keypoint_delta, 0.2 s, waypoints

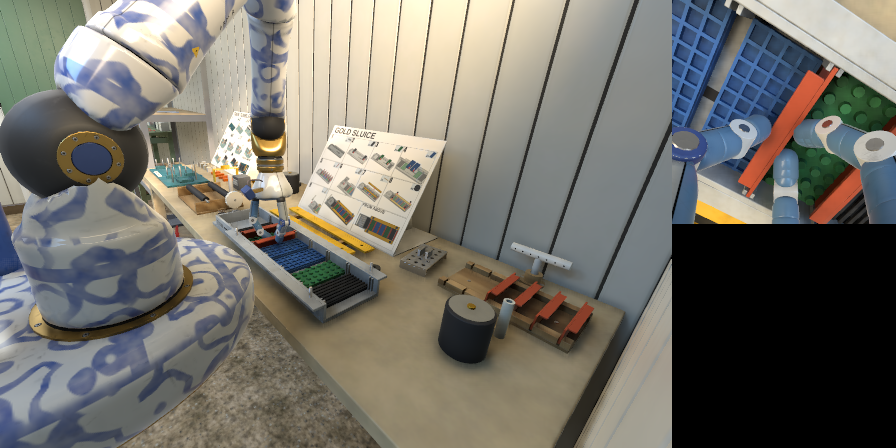R -133 305 663, 5 99 -12, -63 12 76, 17, tips 0 -19 146, 12 9 145, -13 9 145. Base. Camera 348, 2 38 93, 100 -4 0

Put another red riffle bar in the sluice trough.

R500500500509499490492502510t500496500i508503501m492503501 B500500500
